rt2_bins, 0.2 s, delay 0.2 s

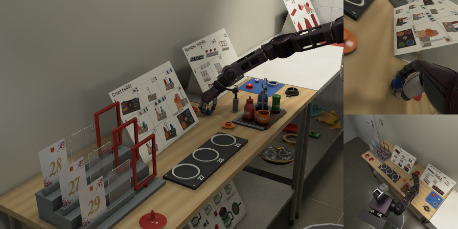R 662 -123 18, 11 -13 -99, 77 63 0, 23, tips 13 21 104, 20 56 105, 5 57 105, -8 33 52, -17 33 47. Base. Camera 296 1788 926, 25 -87 -43, -96 -26 -2

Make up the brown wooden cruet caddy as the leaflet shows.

0 125 127 156 128 128 123 230 128 128 128 128 128 128 128 128 128 128 128 127 128 128 127 128 128 128
